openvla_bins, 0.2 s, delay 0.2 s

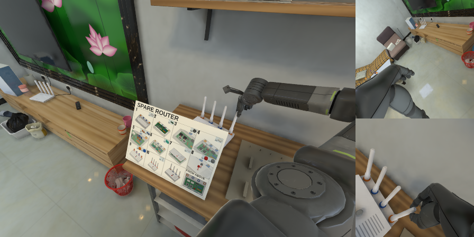R 306 -26 734, -1 74 67, 34 -63 70, 0, tips 11 36 124, 18 55 126, 6 45 69, -10 42 62, -21 41 56. L -513 235 44, -1 75 66, 76 44 -48, 96, tips 15 12 123, 21 -106 124, 4 -106 125, -13 -107 122, -28 -104 102. Base. Head -39 40. Camera 638, 1 -75 -66

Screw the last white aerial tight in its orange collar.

128 128 128 128 128 128 15 127 120 130 126 136 130 128 128 128 128 128 128 128 128 128 128 128 128 128 128 128 255 128 128 128 128 128 128 128 128 128 128 128 128 128 128 128 128 128 128 128 128
